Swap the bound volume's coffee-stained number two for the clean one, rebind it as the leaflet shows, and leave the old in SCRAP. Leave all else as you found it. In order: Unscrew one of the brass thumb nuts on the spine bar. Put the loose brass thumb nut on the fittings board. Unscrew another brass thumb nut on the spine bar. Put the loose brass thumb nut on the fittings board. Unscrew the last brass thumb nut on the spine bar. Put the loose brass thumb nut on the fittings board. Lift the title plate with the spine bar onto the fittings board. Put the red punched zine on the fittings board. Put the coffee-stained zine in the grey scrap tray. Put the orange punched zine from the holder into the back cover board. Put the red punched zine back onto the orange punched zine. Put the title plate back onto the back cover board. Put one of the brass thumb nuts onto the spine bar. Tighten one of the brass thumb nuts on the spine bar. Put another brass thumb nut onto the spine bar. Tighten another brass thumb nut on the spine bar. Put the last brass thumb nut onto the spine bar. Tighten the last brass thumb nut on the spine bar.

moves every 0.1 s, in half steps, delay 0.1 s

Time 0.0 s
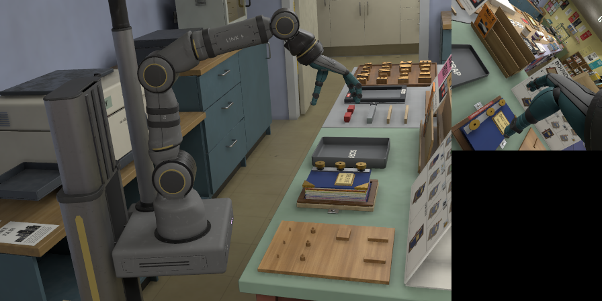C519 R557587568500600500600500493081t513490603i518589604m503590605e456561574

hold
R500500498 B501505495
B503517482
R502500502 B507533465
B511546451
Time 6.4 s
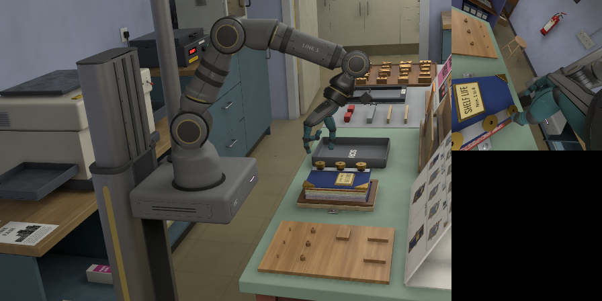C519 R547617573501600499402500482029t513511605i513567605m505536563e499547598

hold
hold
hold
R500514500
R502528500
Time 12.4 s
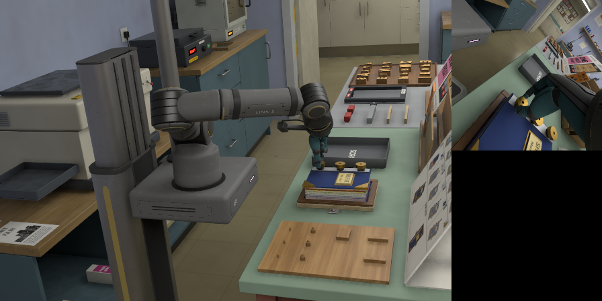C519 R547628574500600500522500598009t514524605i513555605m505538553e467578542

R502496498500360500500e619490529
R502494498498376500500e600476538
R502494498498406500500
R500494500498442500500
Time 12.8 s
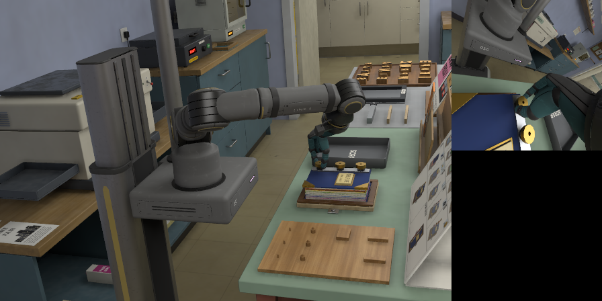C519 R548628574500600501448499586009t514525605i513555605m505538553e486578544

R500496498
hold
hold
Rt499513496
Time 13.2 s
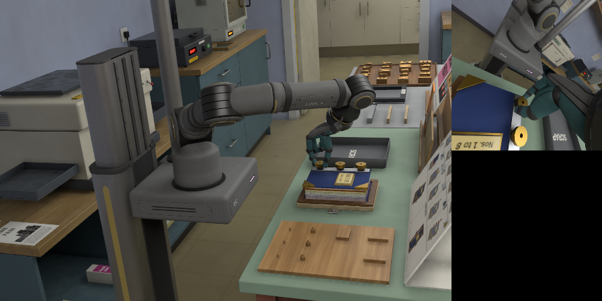C519 R548628574500600500429500570009t514525605i513555606m505538553e491577547

hold
R500498500500506500500t499507498i501492498e496490504
R500498500500520500500t500501500i500499500e486490499
R500498500500542500500t501499500i500501500
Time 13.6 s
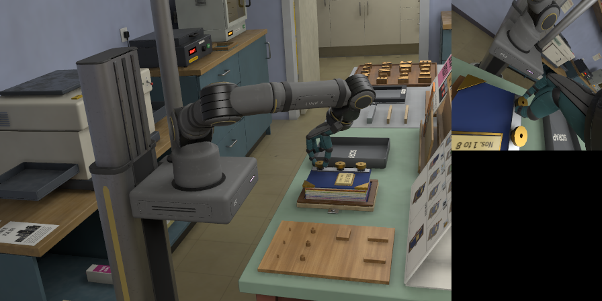C519 R548627574500600500429500570009t513524605i513555606m505538553e491577547

R500500500500568500500t501499500i500502500
R500500500500592500500t501498500i500502500
R500500500500616500500t500498500i500503500
R500498500500632500500t500495500i500504500m500499503
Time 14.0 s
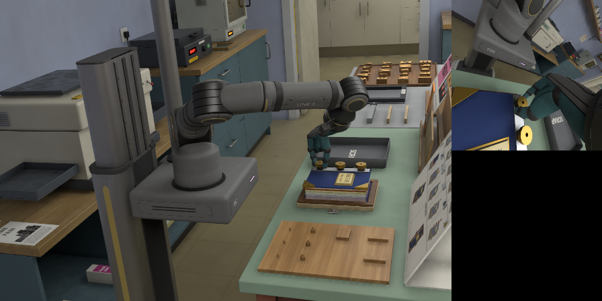C519 R548628574500600500453500588013t513522605i513557606m505538553e485575546

R500498500500640500500t500496500i500502500m500500505
R500498500502644498500t500498500m500500506
R500498498502646498500m500500505
R500500498502646498500m500500504
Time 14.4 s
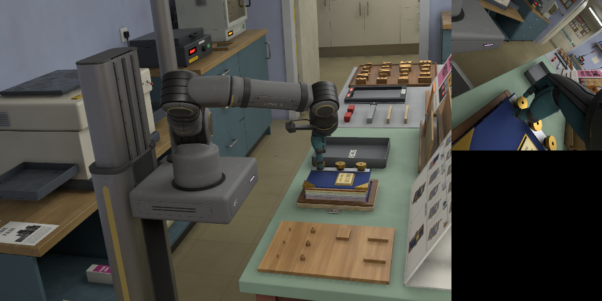C519 R548627574500600499522501597018t513518605i513561606m505537557e468567547

R500500498502646498500m500499503
R500500500502646498500m500500502
R500500500500646498500
R500504500500638500500
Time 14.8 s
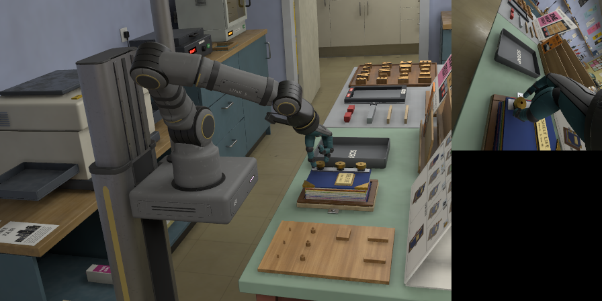C519 R548627574500600500585500553018t513518605i513561606m505536561e454553563

R500508500502622500500m500500501e521438665
R498512500502608500500e528462633
R500510500502600500500e529478609
R500506500502598500500
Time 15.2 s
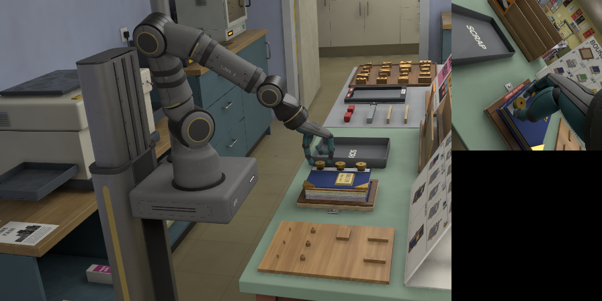C519 R547627574500600499599500485018t513518605i513561606m505536562e455541590

R502504500502602498500
R502502500500610498500
R504500498500624498500
R504498498498634498500
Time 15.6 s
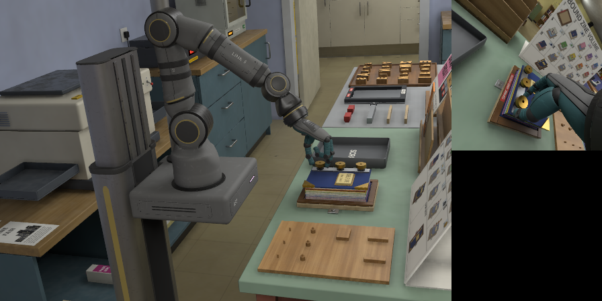C519 R547628574499600501577501437018t513518605i513561606m505536562e461539603

R504496498498642498500
R502496500498646498500
R502498500498646500500
R502500502498646500500
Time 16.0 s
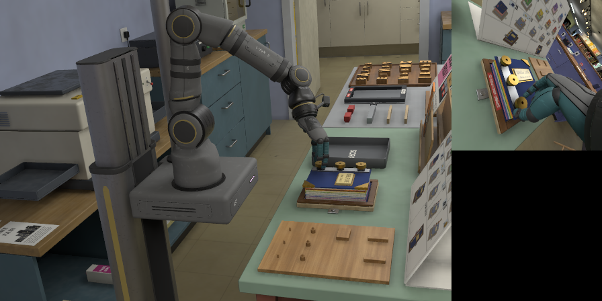C519 R547627574500600501515501401018t513518605i513561606m505536562e474539602

R500500502500646502500
R500500500500646502500
R500500500500646502500
R500500500500636502500
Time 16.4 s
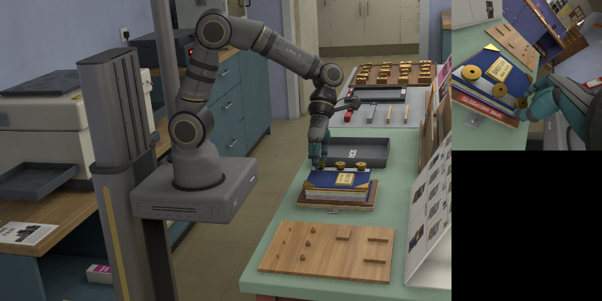C519 R548627574501600500440501420018t513518605i513561606m505536562e492543597

R500500500500620502500
R500500498500590502500
R500500498500554500500
hold
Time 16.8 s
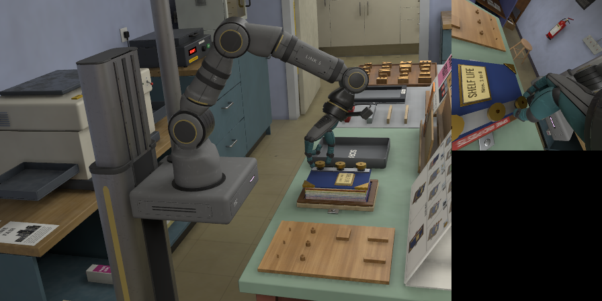C519 R548627574500600500403500476018t513518605i513561606m505536562e502549593

hold
hold
hold
Rt499504500i500495500
R500500500500498500500t499506500i500493500
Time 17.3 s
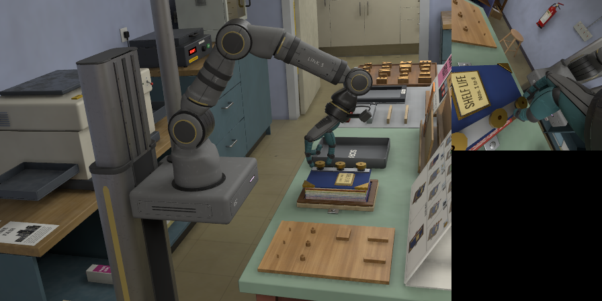C519 R548627574500600500401500487018t513518605i513561606m505536562e502549592

R500500500500494500500i500493500
R500498500500492500500t500505500i500495500
R500498498500486500500t500503499i500494498
R500500498500478500500t501509498i502489497m500500498
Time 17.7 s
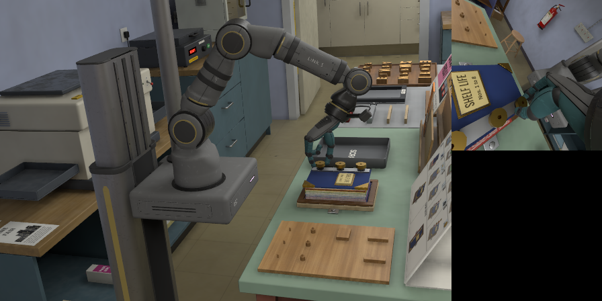C519 R548627574500600500401500484011t513522605i512556606m505536562e502549593

R500500498500458500500t501514496i503485495m500500497
R500500498500434500500t501514496i503485495
R500498498500404500500t501515496i502484495m500500497
R500498498500378500500m500500497
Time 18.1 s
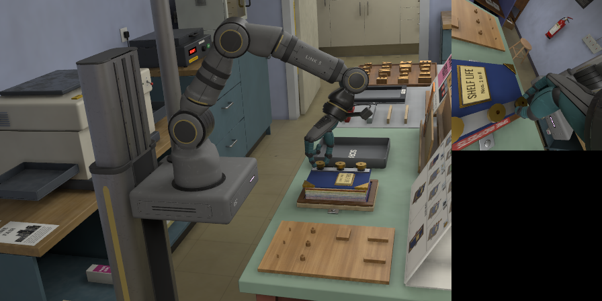C519 R547628574500600500406500466010t513523605i513555606m505537560e501548594

R500498500500362500500
R500498500500356500500m500500497
R500498500498354500500
R500498500498352500500
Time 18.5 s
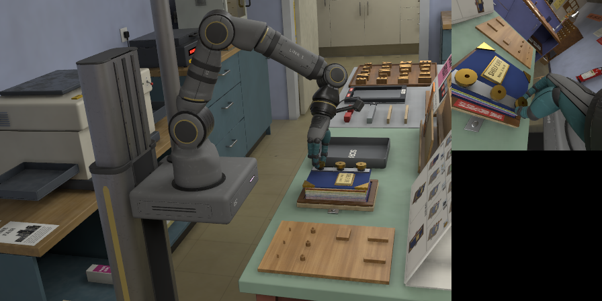C519 R548627574501600500448501414010t513523605i513554606m505537557e490543598

R500498500498352500500m500500498
R500498500500352502500
R500498500500354502500
R500498500500356500500m500501498
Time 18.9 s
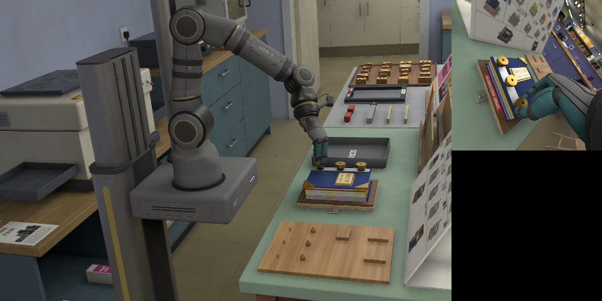C519 R548627574500600500525500403010t513523605i513554606m506537554e472539602

R500498500500368498500e427504483
R500498500500384496500
R500496498500396496500
R500498496500402498500
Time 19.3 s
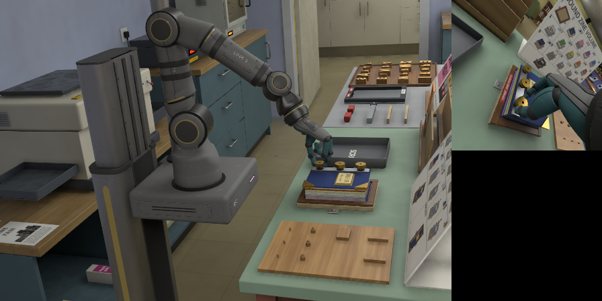C519 R547627574499600500584501445010t513524605i512555606m506538553e459539601

R502498496500402498500e473520391
R502498498500398500500
R502498498500384500500
R502498498500370500500
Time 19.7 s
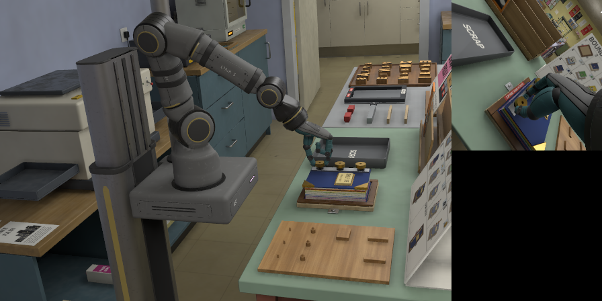C519 R547627574500600500600500495010t513524605i512555606m506538553e454542586

R500502498502358500500
R500504500502354500500
R500506500500352502500
R500504500500352500500t499514496
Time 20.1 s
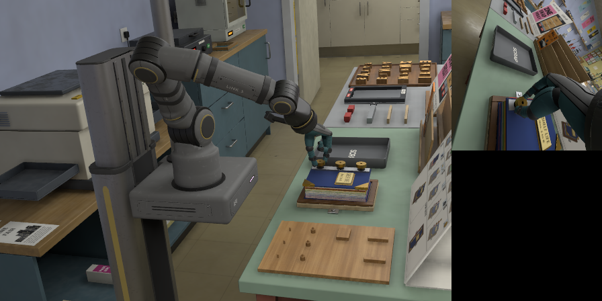C519 R548627574501600500578500562010t513524605i512555606m506538553e455554561

R500502498500352500500
R500500498500352500500
R500498498498354500500e627548481
R502498498498356500500
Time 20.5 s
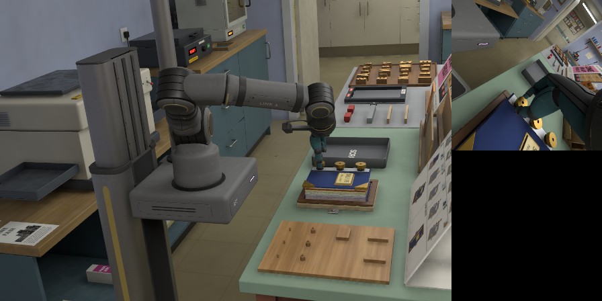C519 R547627574501600501510499600010t513524605i512555606m506538553e471568547

R502498500498370500500
R502498500498390500500
R502496500498428500500
hold
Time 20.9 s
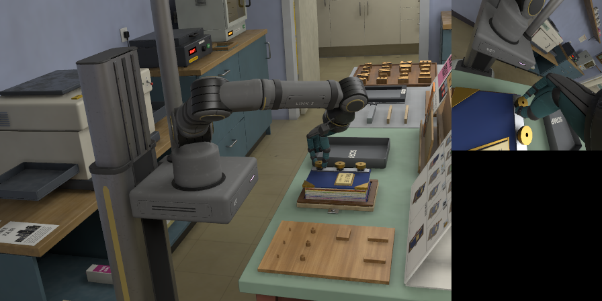C519 R547627574500600501441500581010t512524605i512555606m506538553e488574547

R502496498498484500500
hold
hold
hold
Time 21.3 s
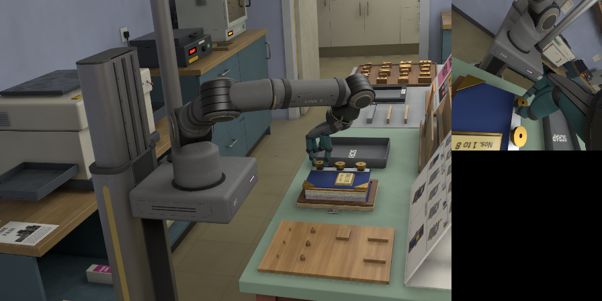C519 R547627574500600500428500569010t512524605i512555606m506538553e491575548

R500498500500516500500t500511497i502488497
R500498500500534500500t500504499i501496499
R500498500500560500500t500499500i500501500e458482494
R500498500500582500500i500501500
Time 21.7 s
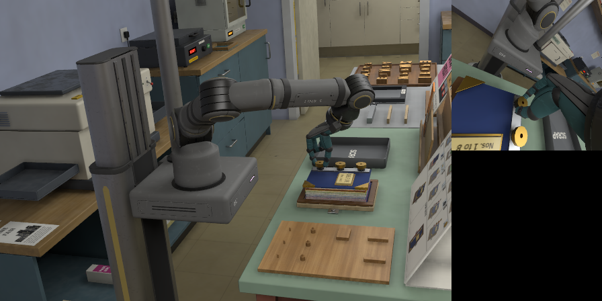C519 R548627574500600500432500574010t512524605i513555606m506538553e490575547

R500498500500608500500t501498500i500502500
R500498498500626500500t501498500i500502500
R500498498502638500500t501494500i500506500m500500502
R500498498502644498500i500504499m500499505
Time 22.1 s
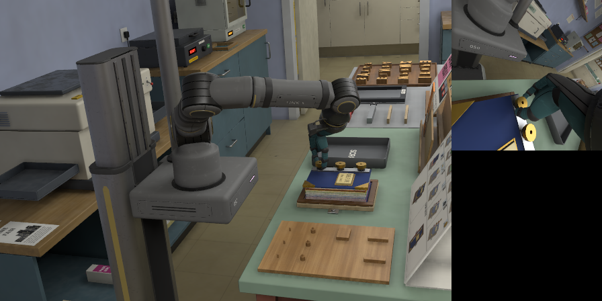C519 R548627574500600499477501597014t512521605i513558606m506538553e479570547

R500500500502646498500t501498499i500502499m500498506e385424563
R500500500502646498500m500499506
R500500500502646500500t500501500i500499500m500500505
R500500500502646500500
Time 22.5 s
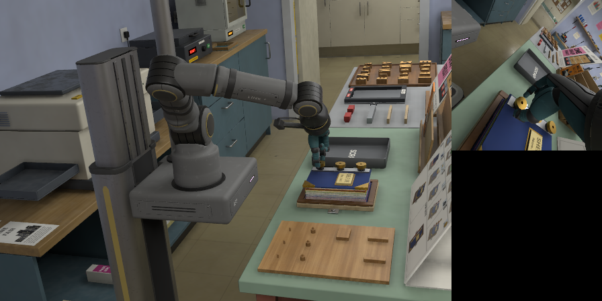C519 R548627574500600499551501586018t513518604i513561605m506536559e462559554

R498500498500646500500
R498504498500642500500m500500501e487422670
R498508498500630500500e507442656
R500510500502616498500e518462633
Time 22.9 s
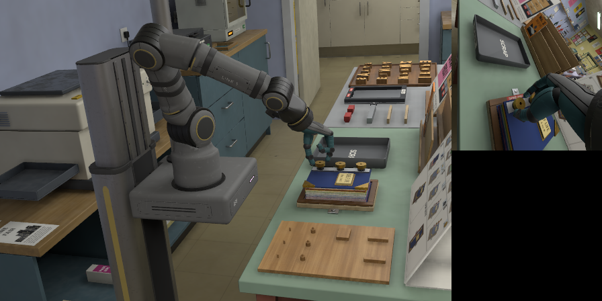C519 R548626574500600499597500524018t512518605i513560605m506536562e454545578

R500508500502604498500e525476613
R502506502502600498500e532484597
R502504500502602498500
R502502500500608500500
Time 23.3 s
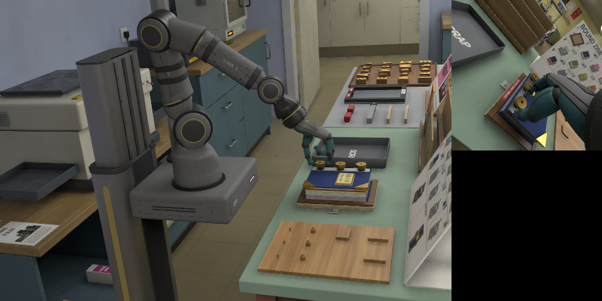C519 R547627574499600500594500465018t512518605i513560605m506536562e457540597

R504500498500620498500
R504498498498632498500
R504496498498640498500
R504496498498644498500
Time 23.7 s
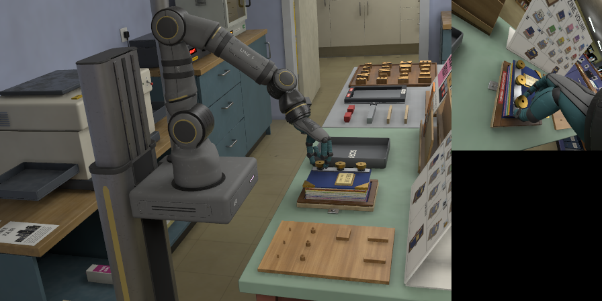C519 R547628574499600501556502417018t512518605i513560605m506536562e465539604

R502498500498646500500
R500500500498646500500
R500500502498646502500
R500500502500646502500
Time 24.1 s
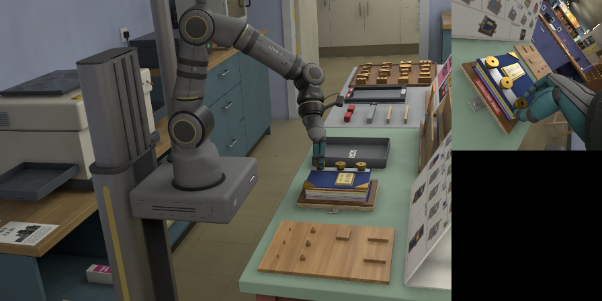C519 R548627574501600501481501402018t512518605i513560605m506536562e482540600

R500500500500646502500
R500500500500640502500
R500500498500624502500
R500500498500600502500
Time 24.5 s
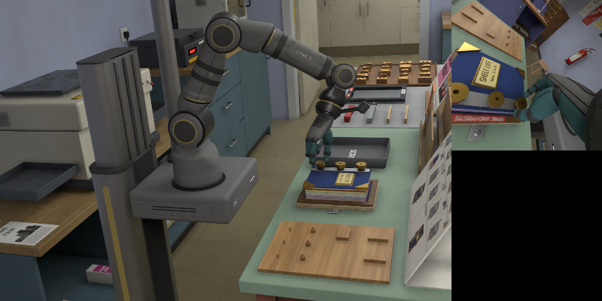C519 R547627574501600500417501444018t512518605i513560605m506536562e497546595

R500500498500564500500
R500500500500534500500
hold
hold
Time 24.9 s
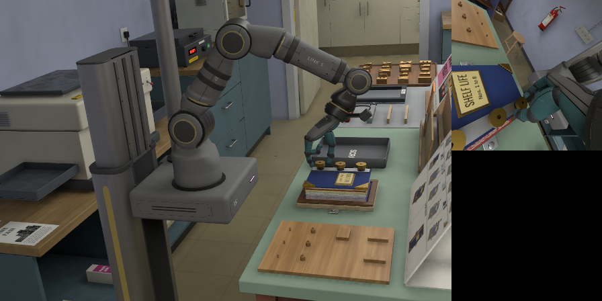C519 R547627574500600500401500485018t512518605i513560605m506536562e502549592

hold
Rt500502500i500499500
R500498498500496500500t500506500i500495500
R500498498500494500500
R500498500500492500500t500505500i500495500
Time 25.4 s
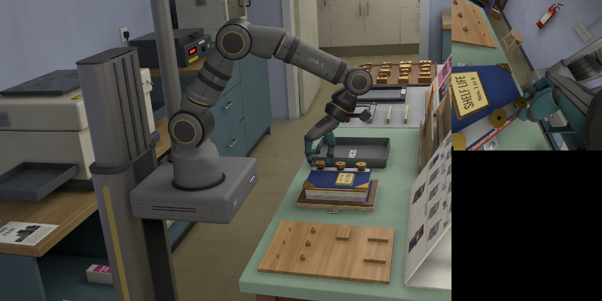C519 R547627574500600500401500486014t513521605i513558605m506536562e502549592

R500500500500486500500t500500499
R500500500500478500500t501506499i501495499
R500500500500458500500t501511497i502490497m500500498
R500500500500434500500t501513497i502489497m500500497
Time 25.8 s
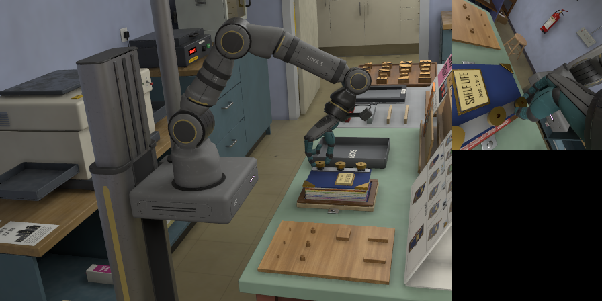C519 R548627574500600500403500478012t513522605i513556606m506536562e502549593

R500500498500404500500t500512497i501489497
R500498498500380500500t499512497i501488497m500500497
R500498498500364500500t499512497m500500497
R500498500500356500500t499514496i502487496
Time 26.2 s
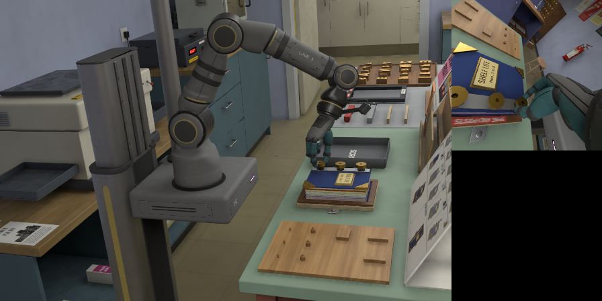C519 R548627574500600500426500433010t514523605i513555605m506536558e497546596

R500498500500352500500m500500497
R500498500500352500500
R500498500498352500500m500500497
R498498500498352500500
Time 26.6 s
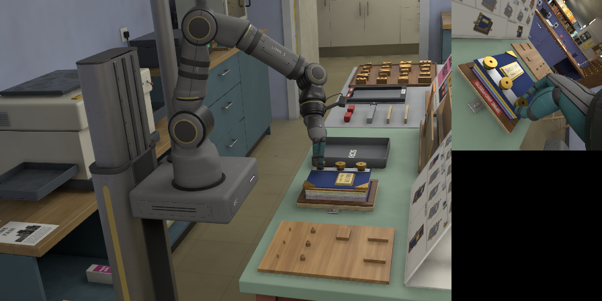C519 R548627574500600501495501400009t513524604i513555605m506536555e481540600

R498498500498352500500
R498498500500356500500m500501499
R500498500500368500500e427506481
R500498498500382498500
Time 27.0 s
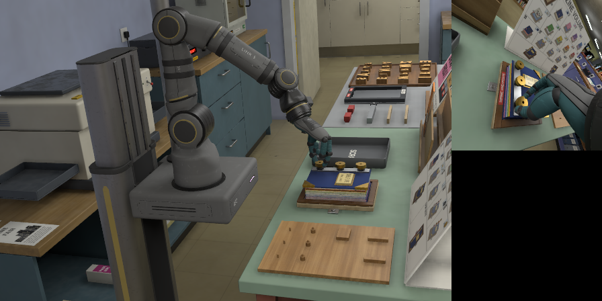C519 R547627574499600500568501427009t513525604i513556605m506537553e464539604

R502496496500394496500
R502496496500400498500
R502498496500402498500e473522389
R502498496500400500500
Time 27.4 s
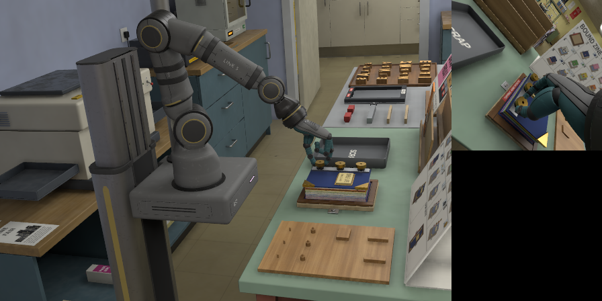C519 R547627574500600500597500476009t513525604i512556605m506537553e456540595

R502500498500386500500
R502500498500372500500t499512496i502485495
R500504498500358500500
R500506498500354500500
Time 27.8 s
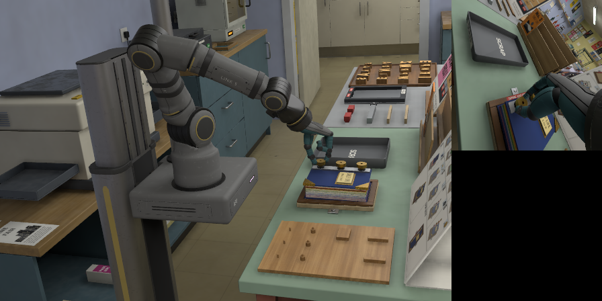C519 R548626574500600500593500536009t513525604i512555605m506537553e452547574

R500506500500352502500
R500504500500352502500
R500502498500352502500
R500500498500352500500
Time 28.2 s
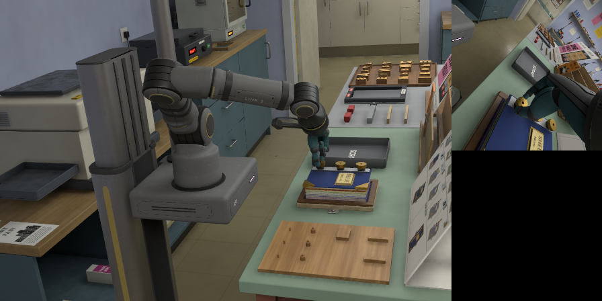C519 R547627574500600500539500592010t513524604i513555605m506537553e461562551

R500498498500352500500
R502498498498356500500
R502496498498370500500
R502496498498390500500
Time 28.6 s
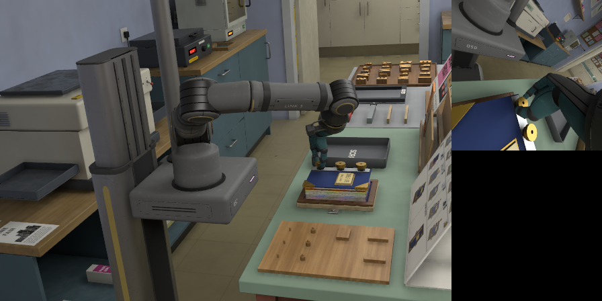C519 R547627574500600501462499593010t513524604i513555605m506537553e480573545

R500496500498426500500
hold
hold
hold
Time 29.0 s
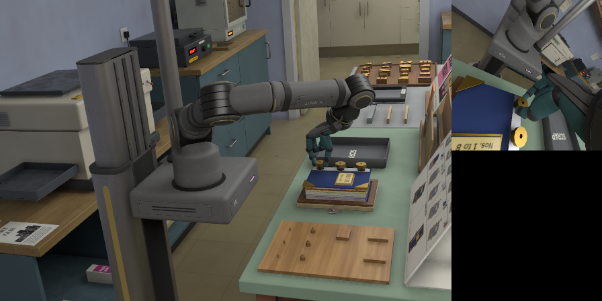C519 R547627574500600501429500570010t513524604i513555605m506537553e491577547

hold
hold
hold
R500498500500516500500t499510497i502490497
R500498500500534500500t500503499i501497499
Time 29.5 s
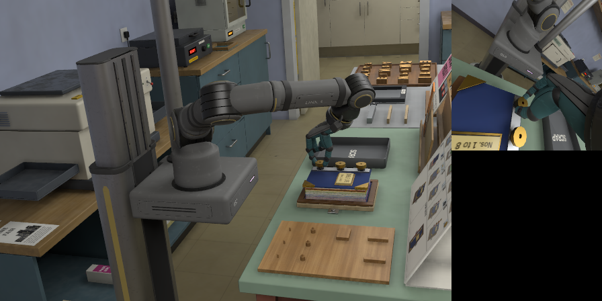C519 R547627574500600500428500570010t513524604i513555605m506537553e491577547

R500498500500560500500t500499500i500501500
R500498500500582500500t500499500
R500498498500606500500t501499500i500501500e416468494
R500498498500624500500t501498500i500502500
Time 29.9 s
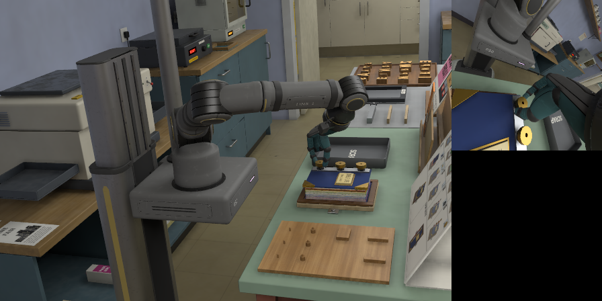C519 R547627574500600500454500589013t512521604i513557605m506537553e486575546

R500498498502638500500i500502500
R500498500502644500500
R500498500502646498500t500498500m500499503
R500500500502646498500i500501500m500500505
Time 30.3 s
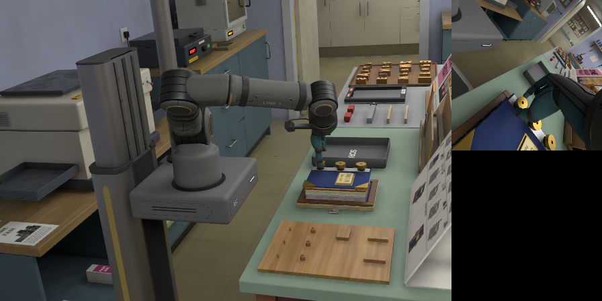C519 R547627574500600499525501597016t513520604i513559605m506537553e470568547

R500500498502646498500m500500506
R500500498502646498500i500501500m500500505
R500500498500646500500m499500505
R500502498500642500500
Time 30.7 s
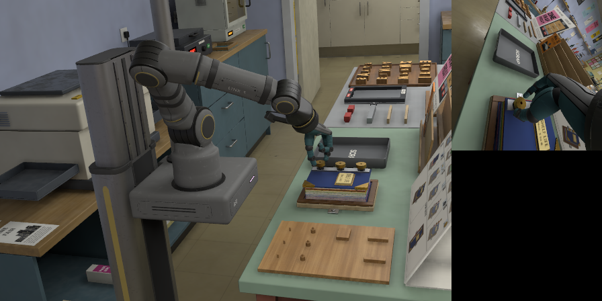C519 R548626574500600500586500551017t513519604i513560605m506537559e454554562

R500508500500630500500e515430669
R500510500502616500500m500500501e524454641
R500510500502604498500e529472617
R500506500502602498500e534482602
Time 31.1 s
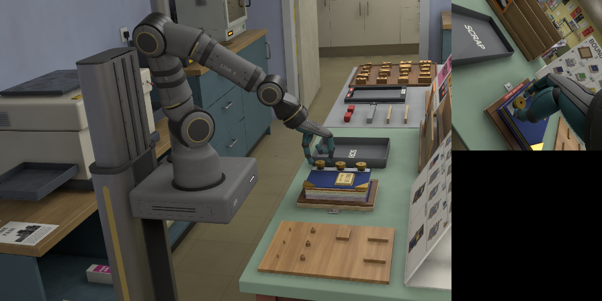C519 R547626574499600499599500483017t513519604i513560605m505537562e454541588

R502504500502604498500
R502504500502610500500
R504500500500622498500
R504498498498634498500
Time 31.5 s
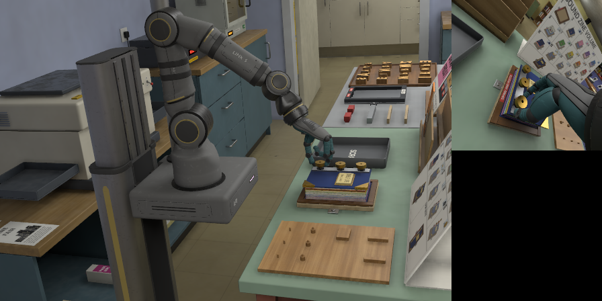C519 R547627574499600501575502434017t513519604i513560605m505536562e460539602

R504496498498642498500
R504496498498646498500
R502498500498646500500
R500500502498646500500
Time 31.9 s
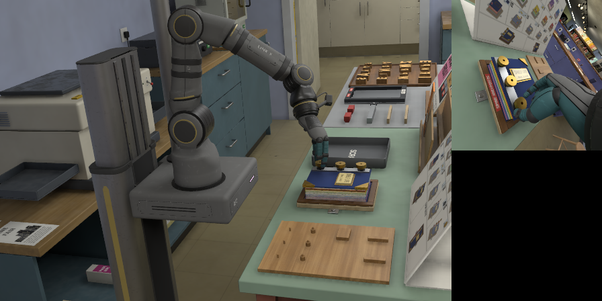C519 R548627574500600501509501400017t513519604i513560605m505536562e473539602

R500500502498646502500
R500500502500646502500
R500500500500646502500
R500500500500638502500
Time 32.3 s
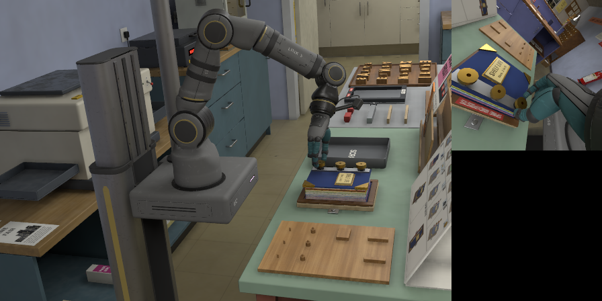C519 R548627574501600500435501424017t513519604i513560605m505536562e491543598

R500500498500622502500
R500500498500596502500
R500500498500560500500
R500500498500530500500
